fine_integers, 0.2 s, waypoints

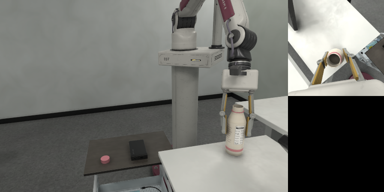R 571 414 709, 36 10 -93, 26 -97 0, 55. Camera 1177 507 1016, -77 -55 -32, -56 82 -6
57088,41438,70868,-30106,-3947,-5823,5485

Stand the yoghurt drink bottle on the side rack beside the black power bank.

57105,41430,70870,-30109,-3956,-5811,4569
